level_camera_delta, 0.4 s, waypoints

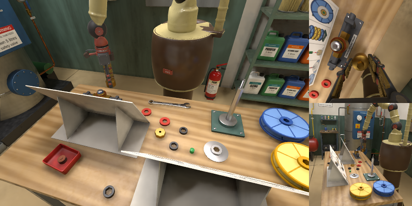R -264 482 742, -1 100 -1, -23 0 97, 52. Camera 580, -2 66 75, 100 3 0

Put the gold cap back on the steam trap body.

R476451445501491499491
